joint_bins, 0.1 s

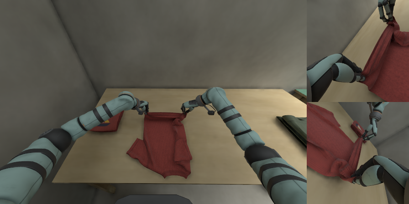R joints 46 36 -15 78 103 -95 -27, 570 -202 83, 10 4 -99, 26 96 6, 0, tips 10 37 104, 18 40 105, 3 42 106. L joints 59 35 -49 88 69 -68 48, 574 46 82, -3 -15 -99, -87 50 -5, 0, tips 14 -35 106, 19 -44 106, 4 -38 105. Torso joints 243. Base. Head 0 36. Camera 145 0 576, 73 0 -68, 0 -100 0

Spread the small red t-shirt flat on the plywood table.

128 128 128 128 125 130 130 0 128 128 128 128 128 128 128 128 128 129 127 128 125 128 130 125 0 128 128 128 128 128 128 128 128 128 128 128 128 128 128 128
